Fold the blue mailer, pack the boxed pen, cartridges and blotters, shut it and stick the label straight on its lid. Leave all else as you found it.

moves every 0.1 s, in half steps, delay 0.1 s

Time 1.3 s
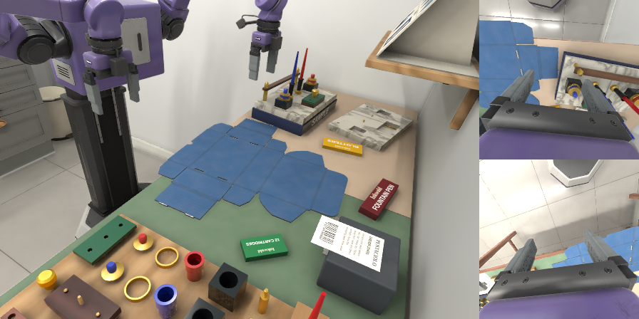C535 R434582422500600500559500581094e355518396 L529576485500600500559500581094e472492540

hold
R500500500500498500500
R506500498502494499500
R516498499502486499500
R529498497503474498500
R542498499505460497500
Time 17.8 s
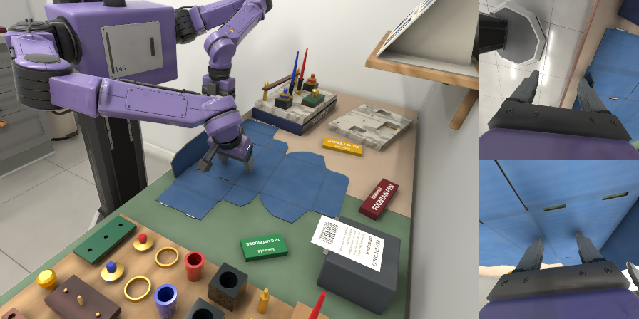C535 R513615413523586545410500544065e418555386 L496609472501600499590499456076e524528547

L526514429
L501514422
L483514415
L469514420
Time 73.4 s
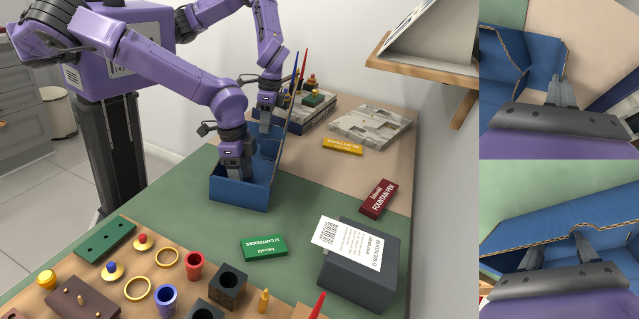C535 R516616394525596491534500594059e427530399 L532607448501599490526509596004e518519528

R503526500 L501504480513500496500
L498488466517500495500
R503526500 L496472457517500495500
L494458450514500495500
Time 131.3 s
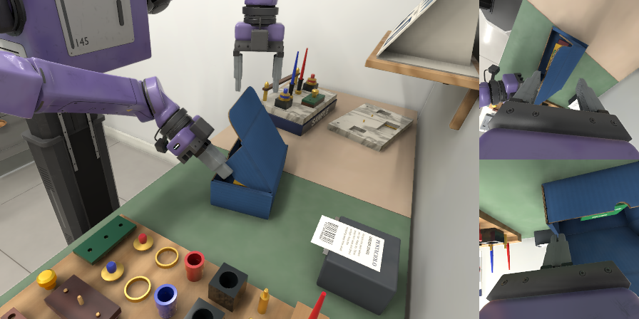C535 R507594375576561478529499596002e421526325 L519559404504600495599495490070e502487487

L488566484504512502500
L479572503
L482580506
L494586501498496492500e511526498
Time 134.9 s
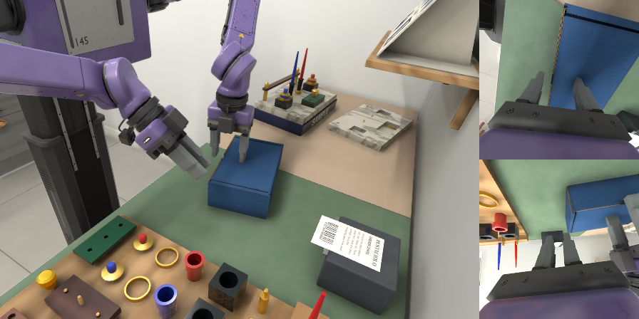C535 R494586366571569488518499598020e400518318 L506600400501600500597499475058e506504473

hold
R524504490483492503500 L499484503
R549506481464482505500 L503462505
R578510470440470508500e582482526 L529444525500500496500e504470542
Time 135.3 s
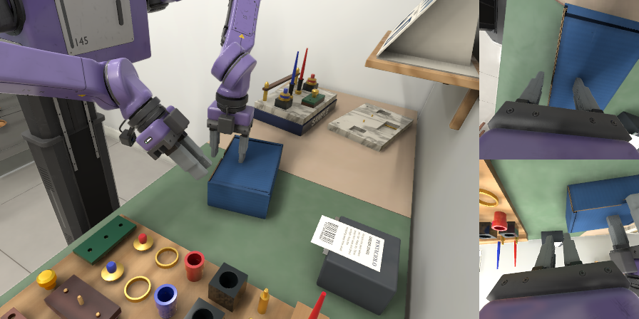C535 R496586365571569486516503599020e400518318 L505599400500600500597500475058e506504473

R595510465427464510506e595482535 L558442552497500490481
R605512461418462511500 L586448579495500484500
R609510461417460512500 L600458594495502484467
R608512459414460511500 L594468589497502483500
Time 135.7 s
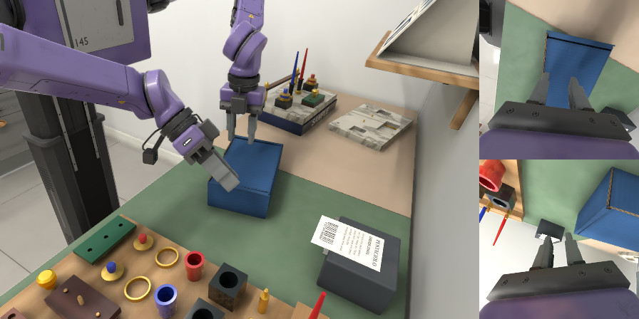C535 R511589359571565473496543590026e415515323 L515590408506600498597494475024e507499483

R609510457414458511507 L578476573497502488487e503490577
R608512455414460511500 L547484544499500491500e502496547
R606512456417460512505 L524492521
R596510462425464511500
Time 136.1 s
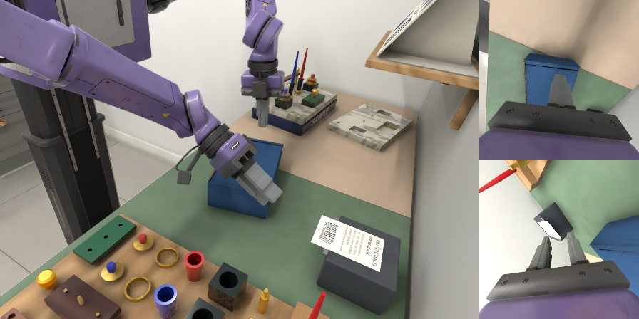C535 R529591352575553460474579556038e431513333 L527586420513599496596487474000e508496496

R581508468436468510500
R552506481459480505500
R525502492478490502500
R508500498493496500500
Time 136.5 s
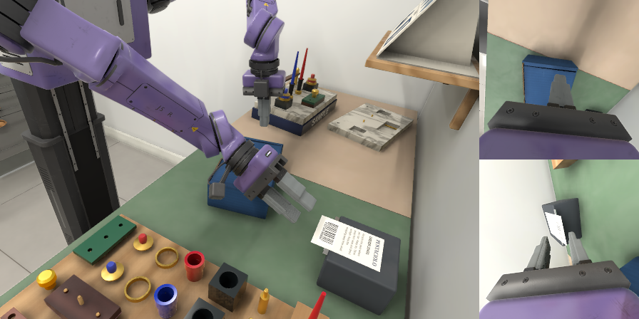C535 R542592348579543457463590522038e441514342 L528586420513599497596486474000e508496497

hold
hold
hold
hold
R509506495
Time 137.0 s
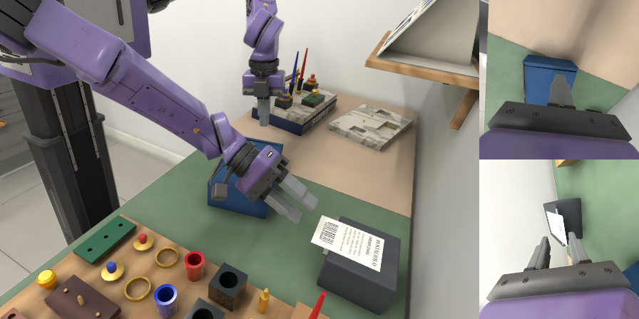C535 R543592347580542457463591520038e441515343 L528586420513599497596486475000e508496497

R519512489
R529520483
R535522481
R534524482
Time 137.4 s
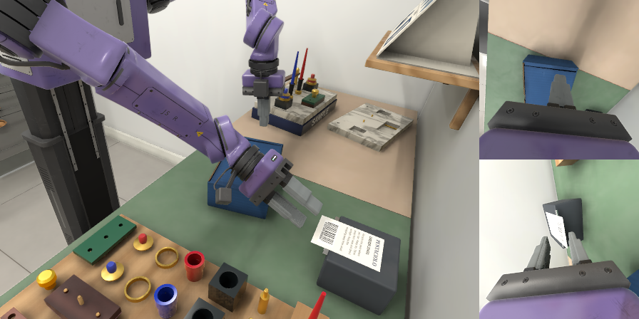C535 R545593346580542457463591520038e442516344 L527586420513599497596486475000e508496497

R532518483
R520512491
R510504494500500500462
hold
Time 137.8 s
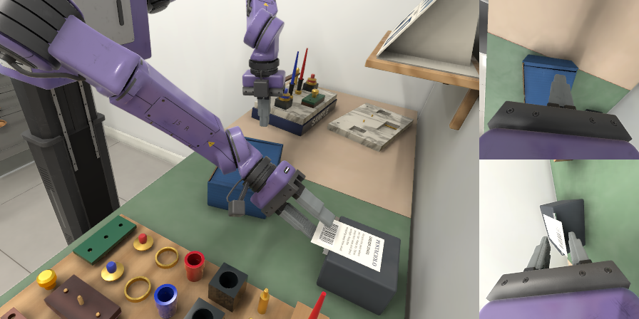C535 R551597343580542457463591520038e445520347 L528586420513599497596486475000e508496497

hold
R498506501
R497508502
R498502501
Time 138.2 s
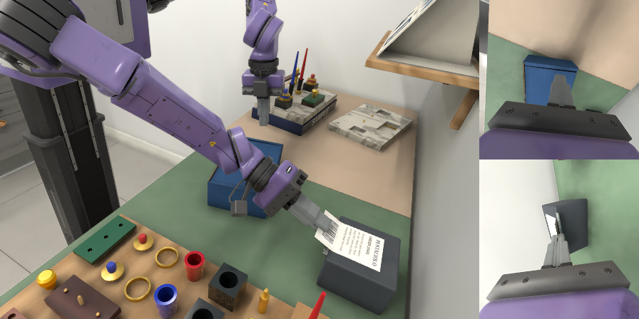C535 R551596343580541457464591519000e445520347 L527586420513599497596486475000e508496497

R498492501e497494495
R500482500e493488492
R503470498
R505462497
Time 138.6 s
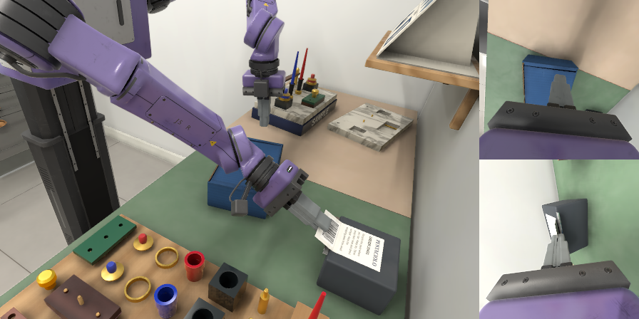C535 R551595343580542457463591520000e445520346 L528586420513599497596486475000e508496497

R505456497
R503452498
R503446498
R502446499
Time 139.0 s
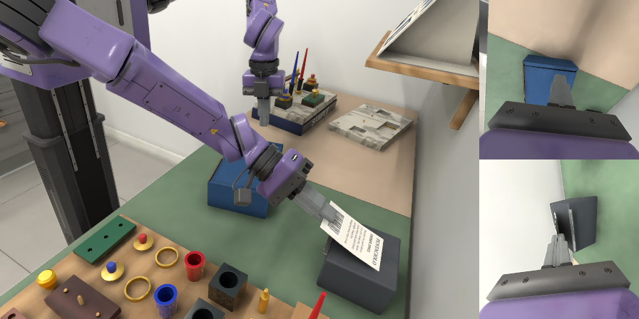C535 R552588342580542457463591520000e444515346 L528586420513599497596486475000e508496497

R499448503
R484462521500498500500
R465480546500494500500
R441494577500490500500e477478481
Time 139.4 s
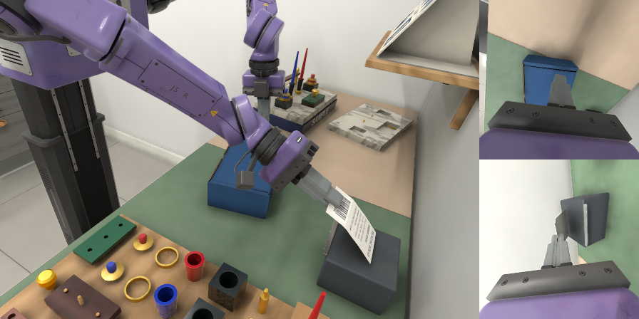C535 R552580343580542457463591520000e442509345 L528586420513599497596486475000e508496497

R422500599500486500500
R410502616500484500500
R404500621500484500500
R404502624500484500500
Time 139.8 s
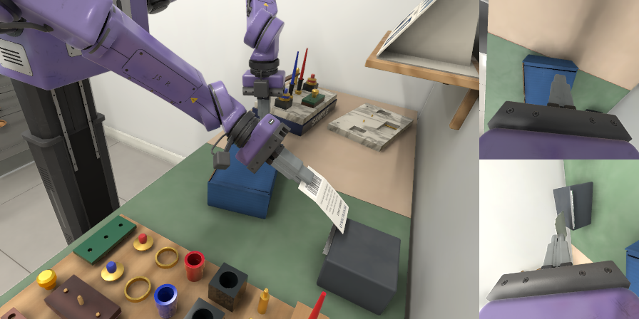C535 R540579357582543463461590518000e438505342 L528586420513599497596487475000e508496497

R404502624500484500500e498492501
R404502624500484500500e505500504
R406502620500484500500
R417502604500486500500
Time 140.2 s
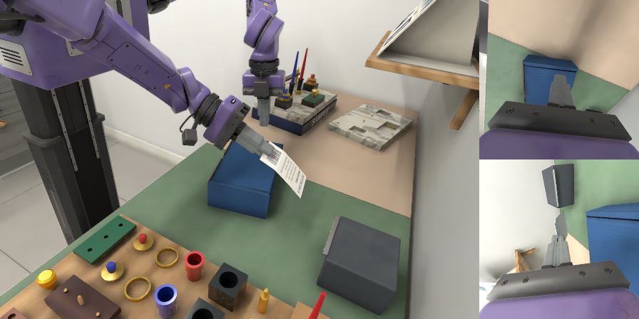C535 R525579377585543470460590514000e437503342 L528586420513599497596486475000e508496497

R436500584499488498500
R460500554
hold
R493502509500498500500
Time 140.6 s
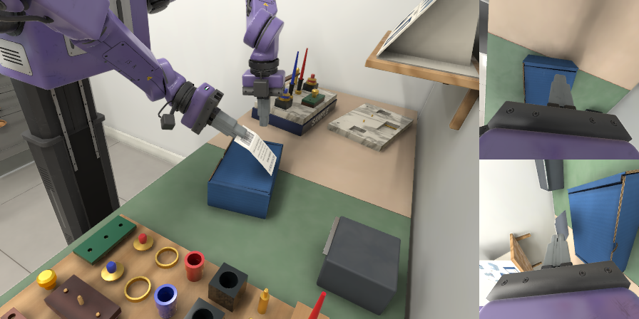C535 R513580393588542476459591511000e440504345 L527586420513599497596486475000e508496497

R498502501
hold
hold
R499514498
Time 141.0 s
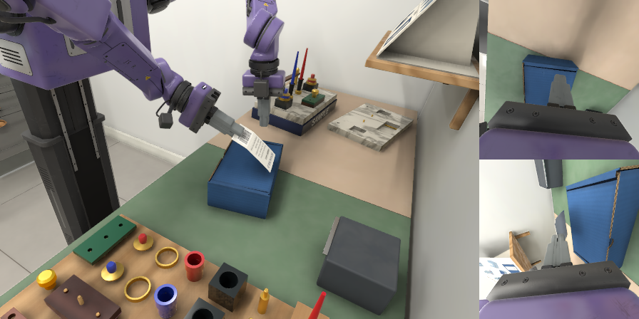C535 R512580394588542477459591510000e440504345 L528586420513599497596486474000e508496497

R498528497
R495538499
R493536500
R489534502
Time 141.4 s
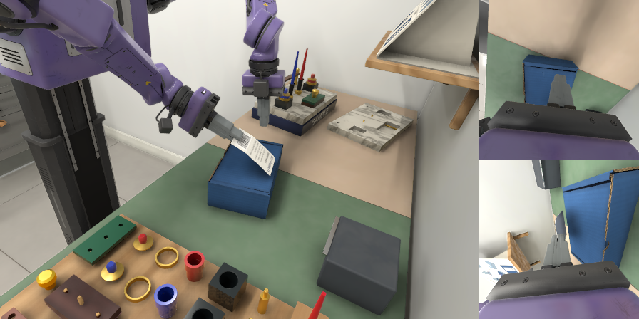C535 R512583393588542477459591510000e441506345 L528586420513599497596486475000e508496497

R486532504 L500500496
R484532505 L499504475
R486532504 L500508444
R488534503e506530499 L501514407
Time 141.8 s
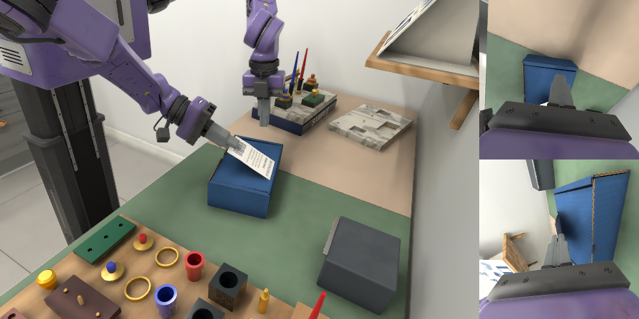C535 R510589394588542477459591510000e443510346 L528586419513599497596486475000e508496496

R491536501 L501518376
R493536500 L501524363e485550376
R494532501 L500530366e478560380
R496522500 L499544403
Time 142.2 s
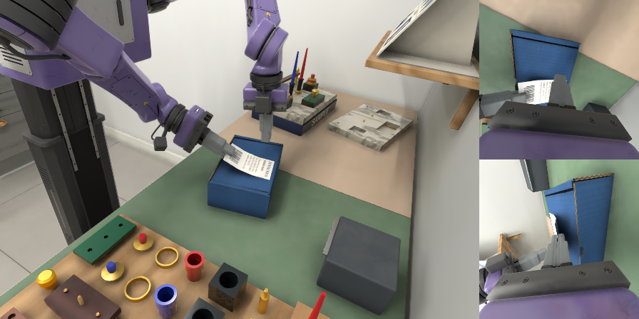C535 R508595394588542477459591510000e444515346 L528589402513599497596487474000e507501479

L500554444
L499554479
L500544496
L500526500
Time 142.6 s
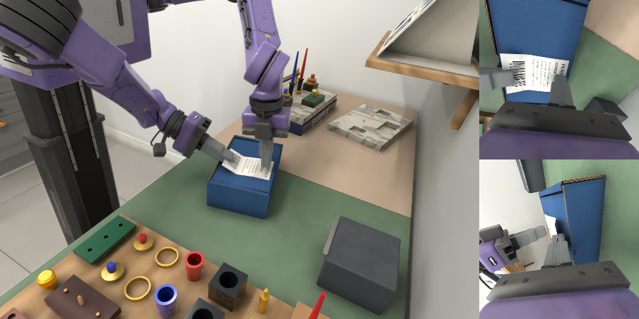C535 R507597394588542477459591510000e445517347 L528597389513599497596487474000e504510466

R498498501500502500516
R493492504 L500508500499500498500
R483494507
R470494513502500503500
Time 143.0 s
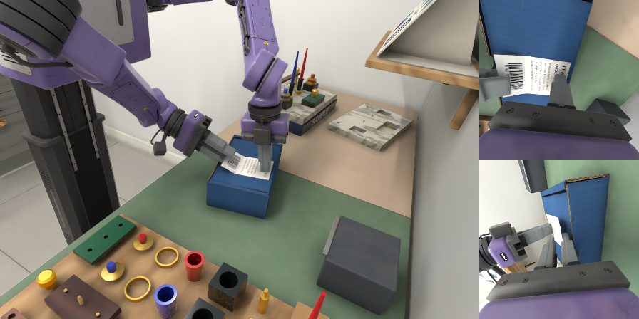C535 R508596394588541476460591510015e445517347 L528599389513599496596486474000e504511466

R463496512
R458504511
R457516509500500500496
R467536508
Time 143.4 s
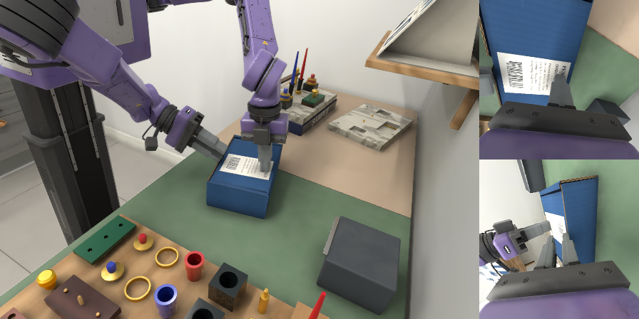C535 R502596396588542477459591511016e444517346 L528599389514599496596486475000e504511466

R481552504500500500494
R502554499 L493506504
R516544495 L484506505
R519526496 L473506509
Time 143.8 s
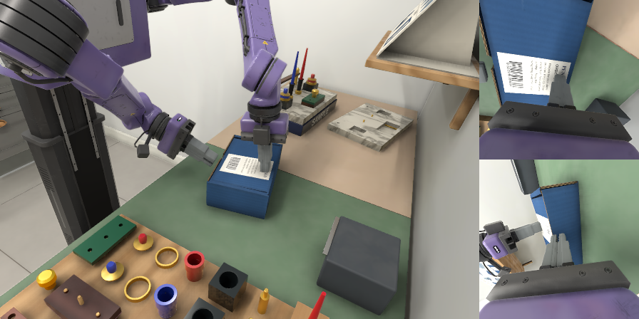C535 R498602397588542477459591511004e446523348 L528599389514599496596486475000e504511466

L462506511
L456506512e502488511
L456506512
L459506513
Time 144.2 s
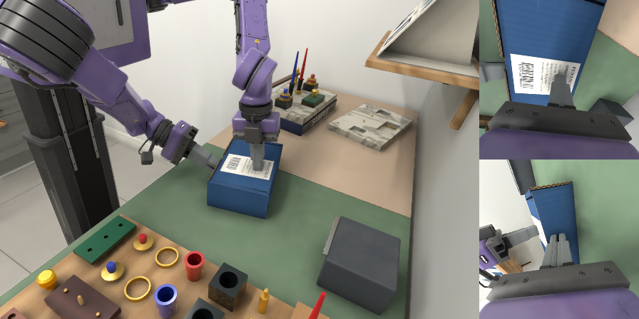C535 R499605397588542477460591511004e446525349 L523599390514599496596485475000e504508467

L457504514
L457504514
L456504512
R502500499 L458504511
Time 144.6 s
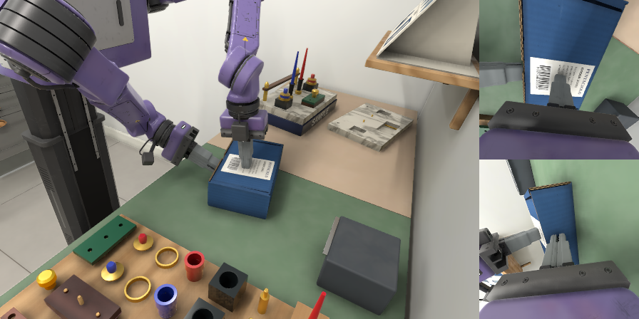C535 R500606397588542477459591511004e446525349 L516600392514599496596485475000e504505468

L458504511
L459504513
L463500512e500492504
L474482511e500484512
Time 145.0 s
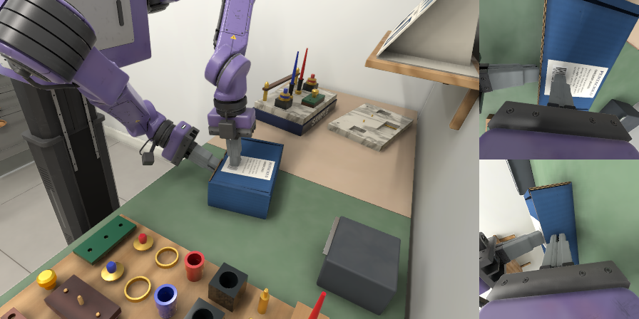C535 R500606397588542477459591511004e446525349 L509600394514599496596485475000e503502468

R498498501 L492462514
R484490505501500502500 L513442546
R472476507502500508500 L529432585500500500515
R466446509507500524500e477440472 L540428620e516448630
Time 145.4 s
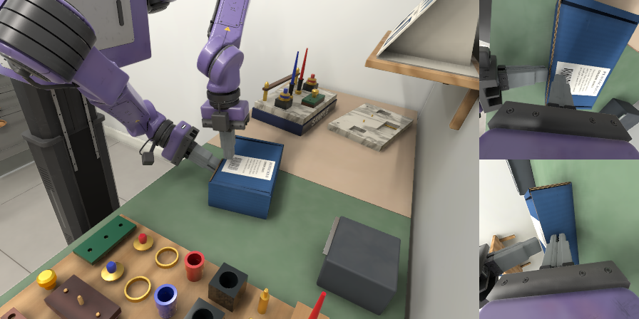C535 R499605397587543477459590511004e446524349 L507595397514599496596486475000e503498471

R467420510510500541517e460398463 L543430637501500502525e512456646
R471410510511500547500 L540438627501500502500e505470639
R476420510511500542518 L531450605501500502509
R484448505507500528500 L520468565
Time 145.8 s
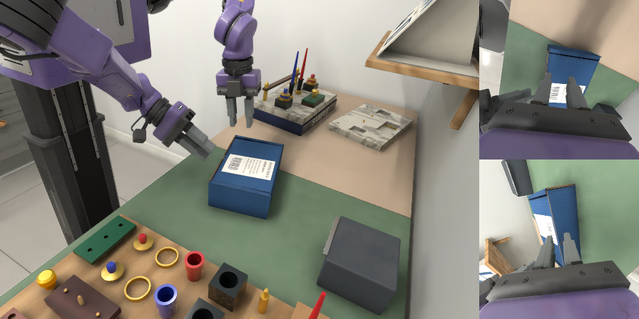C535 R494595398578558479444581515021e441512344 L514584417514599496596486475031e505490494

hold
hold
hold
hold
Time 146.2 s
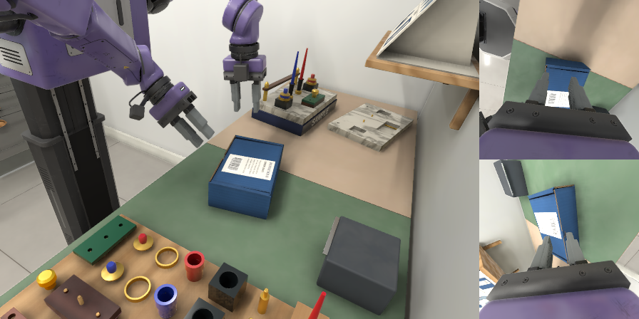C535 R492588399571568481434573517030e437503342 L516580425513599496596486475040e504489503

hold
hold
R485476483507500524500 L496486525
R471454466512500548525e423442455 L493470548500500500520
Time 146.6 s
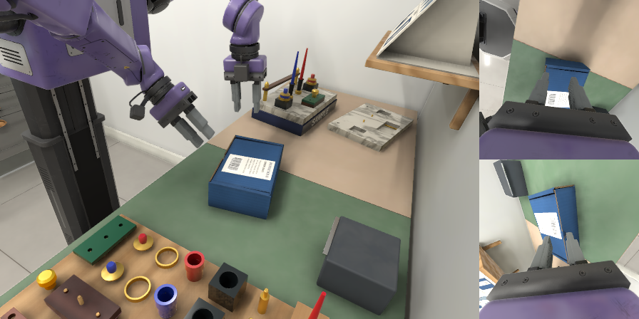C535 R492588399571568481434573518030e437503342 L516580425513599496596486475040e504489503

R461430453518500566500e395432444 L490458566
R455426459521500567540e403448453 L487456568500500500536
R468442473517498548525 L488470551
hold
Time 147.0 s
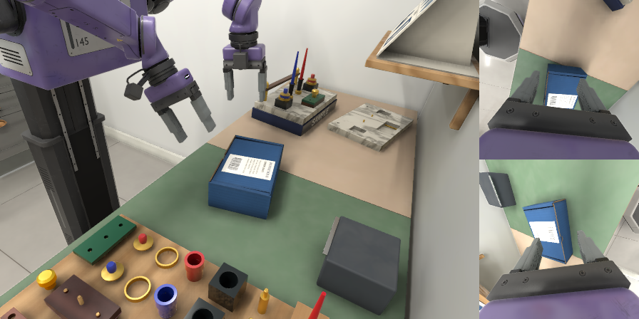C535 R487580392547587486416549522074e424494334 L515574434514599496596486475081e501486513

R495490496504498511500
L503500501
hold
hold
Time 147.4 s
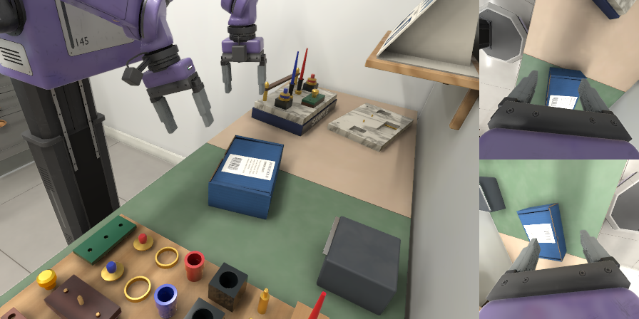C535 R485576390536593491410537524080e419493332 L514572437513599496596486475080e500486517

hold
hold
hold
hold
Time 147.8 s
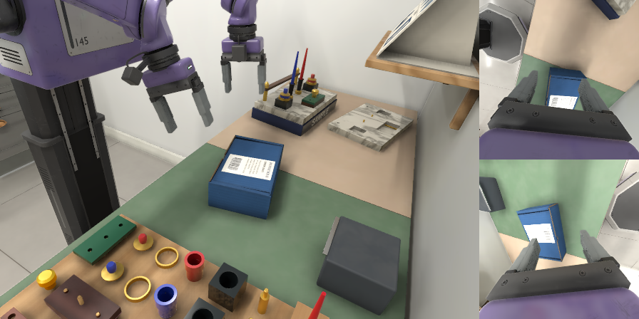C535 R485576390536593491410537524080e419493332 L514572438513599496596486475080e500486517

hold
hold
hold
hold
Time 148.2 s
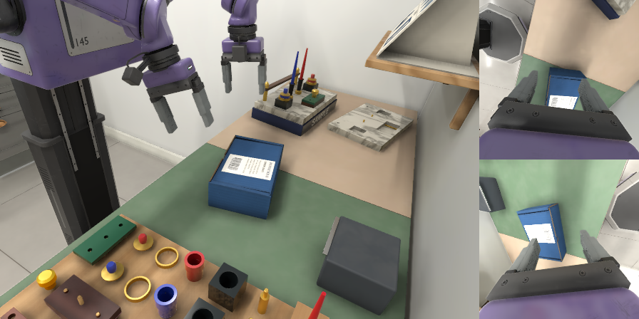C535 R485576390536593491410537524080e419493332 L514572437513599496596486475080e500486517

hold
hold
hold
hold
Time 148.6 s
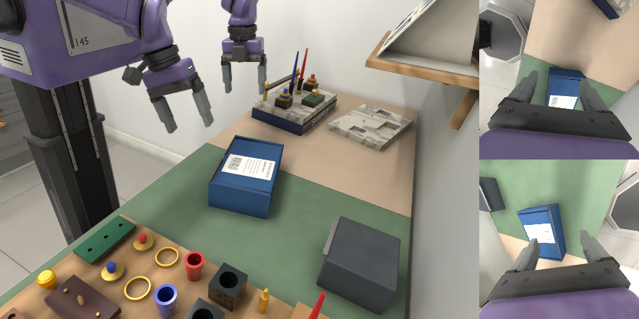C535 R485576390536593491410537524080e419493332 L514572437513599496596486475080e500486517

done
